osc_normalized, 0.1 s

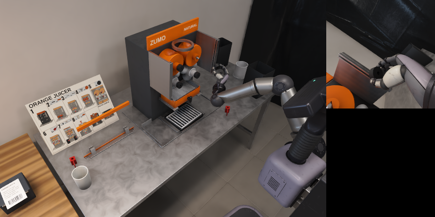R 630 -139 1076, 93 -14 33, -14 -99 -2, 27, tips 13 18 104, 20 58 105, 5 57 105, -9 36 47. Base. Camera -126 694 1775, 62 -40 -68, -54 -84 0

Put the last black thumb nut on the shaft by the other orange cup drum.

[0.011, 0.046, 0.036, -0.136, 0.052, 0.029, 0.70, 0.000, 0.000, 0.000, 0.000, 0.000, 0.000, 0.000, 0.000, 0.000, 0.000, 0.000, 0.000, 0.000, 0.000, 0.000]
